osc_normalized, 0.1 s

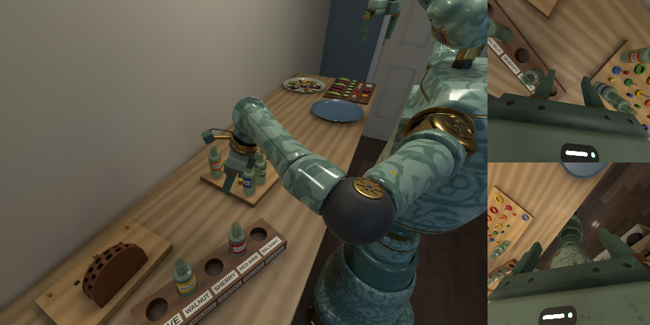R 309 -302 461, 0 0 -100, -56 -83 0, 110. L 456 442 211, 29 14 -95, 45 -89 0, 50. Base. Camera 131 814 653, 47 -64 -61, -82 -58 -2

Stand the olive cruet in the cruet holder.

[0.000, 0.000, 0.000, 0.000, 0.000, 0.000, -1.00, 0.019, -0.149, -0.003, 0.011, -0.002, 0.064, 0.08, 0.000, 0.000, 0.000]
